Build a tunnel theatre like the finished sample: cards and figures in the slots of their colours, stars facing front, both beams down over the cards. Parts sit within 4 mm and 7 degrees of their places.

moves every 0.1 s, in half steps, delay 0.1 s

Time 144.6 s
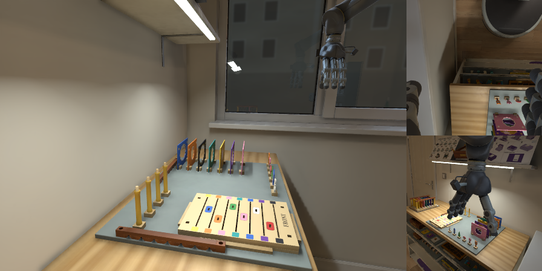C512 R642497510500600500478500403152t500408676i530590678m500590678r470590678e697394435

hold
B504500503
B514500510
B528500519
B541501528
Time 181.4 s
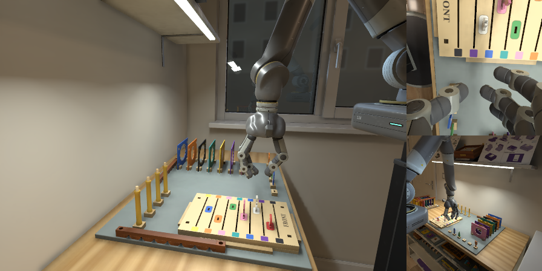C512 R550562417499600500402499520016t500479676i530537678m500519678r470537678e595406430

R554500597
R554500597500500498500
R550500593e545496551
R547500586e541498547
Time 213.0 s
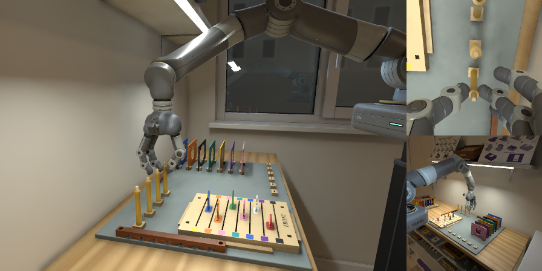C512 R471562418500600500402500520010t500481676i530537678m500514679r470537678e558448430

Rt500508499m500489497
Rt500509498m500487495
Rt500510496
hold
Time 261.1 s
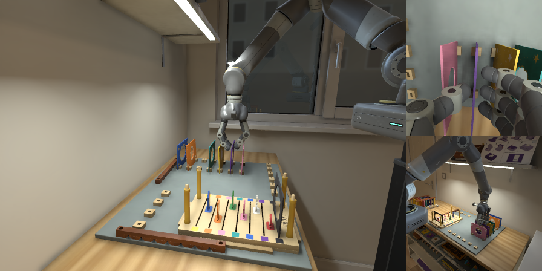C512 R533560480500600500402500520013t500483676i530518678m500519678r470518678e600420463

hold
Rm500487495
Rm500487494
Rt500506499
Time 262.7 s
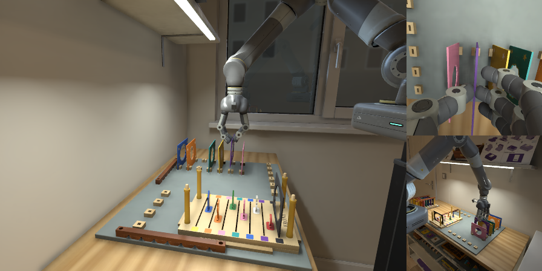C512 R532551476500600500402500520000t500489675i530518678m500510675r470518678e603415459

R484496433
R481500412
R481500400502500498500e476490462
R479498398
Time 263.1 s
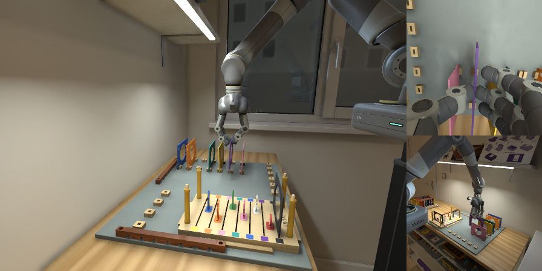C512 R528551459500600501402500520000t500489675i530518678m500510675r470518678e599413452

R484500404
R493500414
R510500423
R529500430500500500500
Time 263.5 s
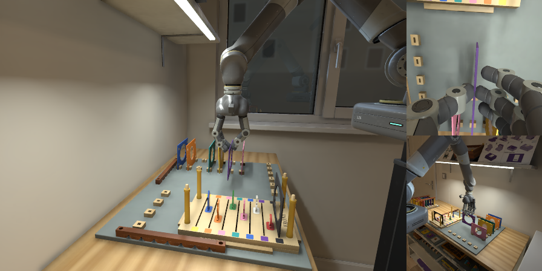C512 R527551439501600502402500520000t500489675i530518678m500510675r470518678e595410443

R552498437
R567498444
R571500448500500500500
R565500449
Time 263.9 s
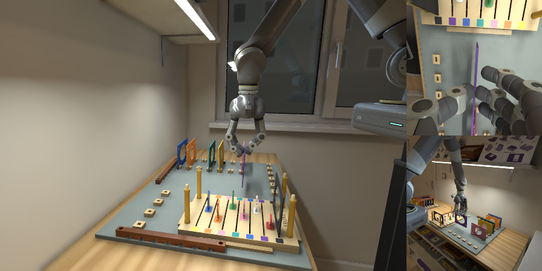C512 R540551426500600502402499520000t500489675i530518678m500510675r470518678e601404435

R547500443e518484473
R528500436500500498500e504492474
R508500424e488500470
R491500414e475504468
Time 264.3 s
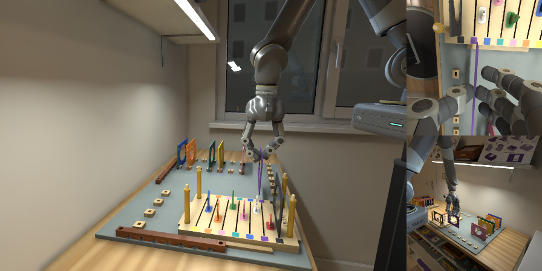C512 R547551412500600503402500520000t500489675i530518678m500510675r470518678e602401428

R481500404e467510465
R479500400500500498500e463514462
R479500400e464516460
R481500404e465514462
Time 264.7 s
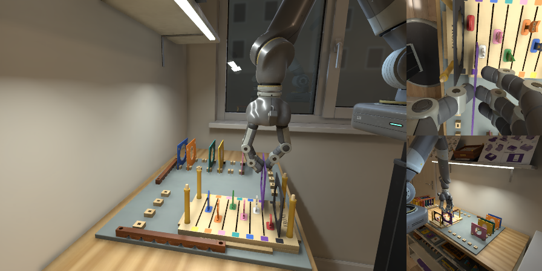C512 R543551391502600504402501520000t500489675i530518678m500510675r470518678e594404419

R484500423500500502500e472514469
R488502446e481512477
R493508467e484512485
R497512483500500500500e485510492
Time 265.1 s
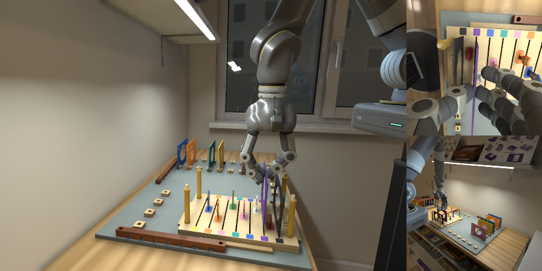C512 R540552377501600504402500520000t500489675i530518678m500510675r470518678e589407414

R499510494e490506496
hold
hold
hold
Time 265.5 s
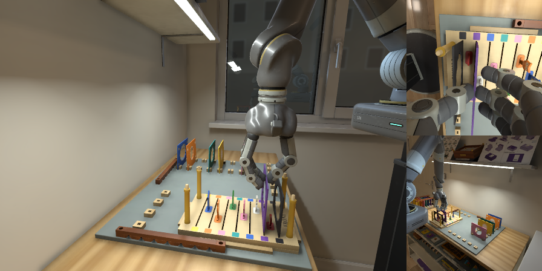C512 R540553377501600504402500520000t500489675i530518678m500510675r470518678e588408413

R500504500
R502508498
R504510499502500500500
R502508498
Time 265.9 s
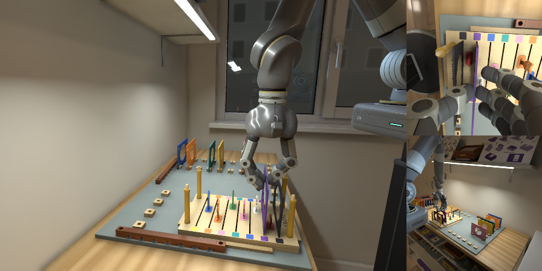C512 R541554376501600505402500520000t500489675i530518678m500510675r470518678e587408413

R500506498
R498504498
R500506500498500502500
R501510504496500501500
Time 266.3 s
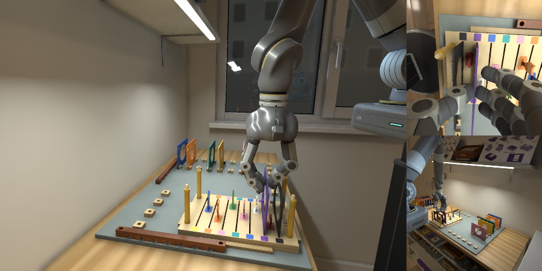C512 R541556376500600504402500520000t500489675i530518678m500510675r470518678e586409412

R501512508494500501500
R501512508494500501500
R501508504
hold
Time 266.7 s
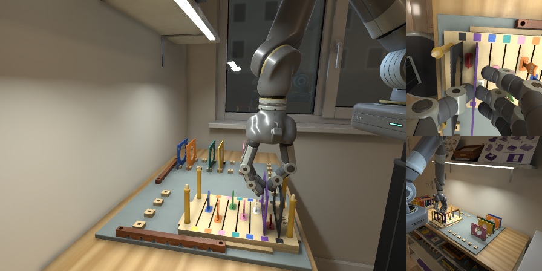C512 R541558377500600501402500520000t500489675i530518678m500510675r470518678e586409414

hold
Rt500493500m500506499
Rt500489500
Rm500506499
Rm500508501
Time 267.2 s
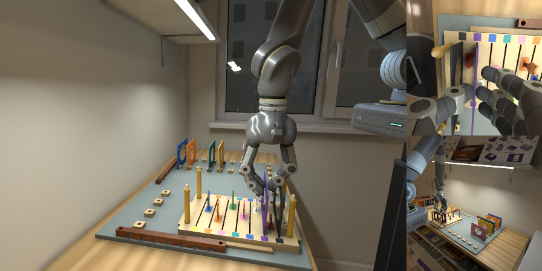C512 R541558377500600501402500520008t500483675i530518678m500514674r470518678e586409414

Rt500501501m500504503
Rt500505501
Rt500510501m500499502
Rt500509500
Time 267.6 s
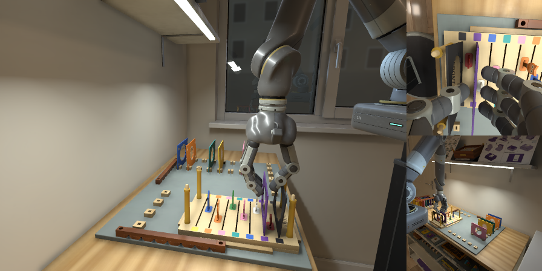C512 R541558377500600501402500520013t500483676i530518678m500519677r470518678e586409414

Rt500502500
Rt500497500
Rt500495500m500500501
hold
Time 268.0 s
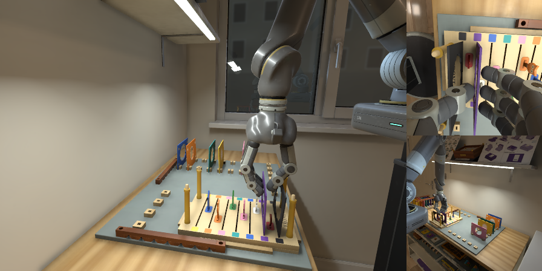C512 R541558377500600501402500520008t500487676i530518678m500518677r470518678e586409414

R500496500
R500482500
R500468502t500499500
R497464506
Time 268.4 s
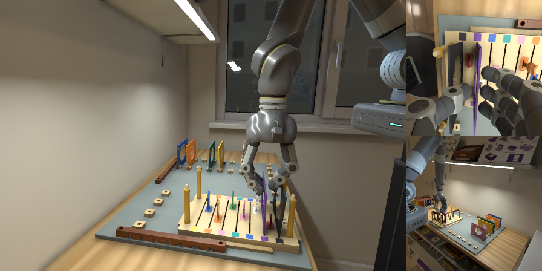C512 R541556377500600501402500520011t500484676i530518678m500519678r470518678e588407415

R494470511
R486484526
R477494541
R466498562
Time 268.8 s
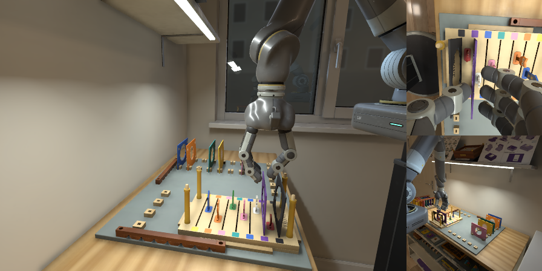C512 R538550381500600501402499520012t500483676i530518678m500518678r470518678e591406418

R455500578
R450500589e490516551
R449500593
R449500593
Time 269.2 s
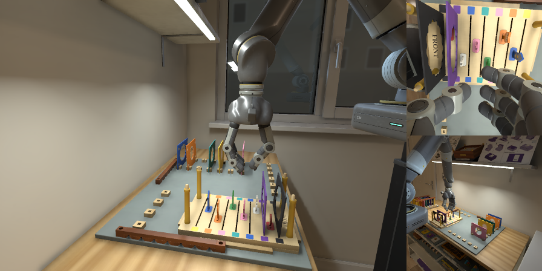C512 R529550399500600500402500520012t500483676i530518678m500518678r470518678e589409428

R449500591
R449500591
R449500593
R449500591
